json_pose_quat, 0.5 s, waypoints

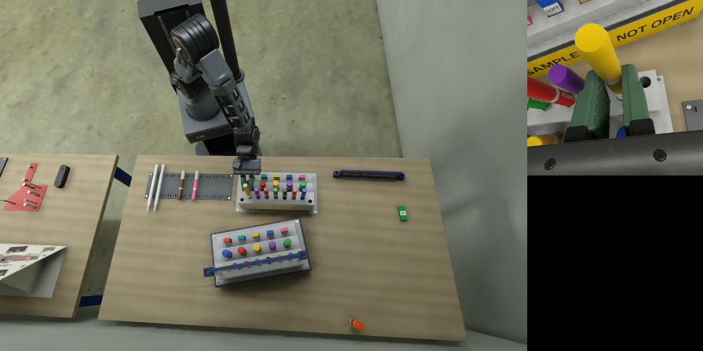R 488 95 1020, 79 -25 -55, -30 -95 0, 15. Base. Camera 834 122 1934, -38 4 -92, 26 96 -6
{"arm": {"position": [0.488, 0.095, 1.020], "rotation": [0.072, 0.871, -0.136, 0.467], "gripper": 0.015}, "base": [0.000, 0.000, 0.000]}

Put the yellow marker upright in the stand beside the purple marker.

{"arm": {"position": [0.488, 0.095, 0.989], "rotation": [0.072, 0.871, -0.135, 0.467], "gripper": 0.001}, "base": [0.000, 0.000, 0.001]}
